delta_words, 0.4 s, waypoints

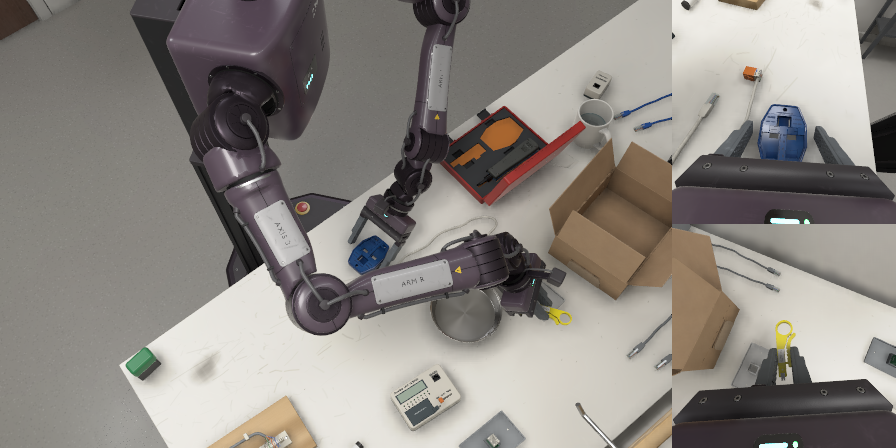R 288 1276 467, 50 84 -19, -35 0 -94, 18. L -52 1391 657, -50 71 -50, -71 0 70, 88. Base. Camera 2151, -8 88 46, 100 9 0

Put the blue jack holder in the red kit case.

R right 0 close 18 L right 0 tipaway 0 close 37 B500500500
